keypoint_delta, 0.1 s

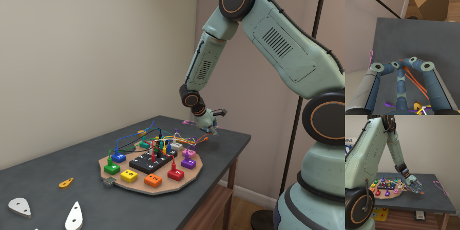R 199 320 869, 51 75 42, -58 66 -48, 2, tips 0 -6 143, 10 2 144, -10 2 144. Base. Camera 1143, 1 27 96, 100 -3 0

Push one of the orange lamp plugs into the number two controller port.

R495488497513487509484517490t500518488i467488474m533488473
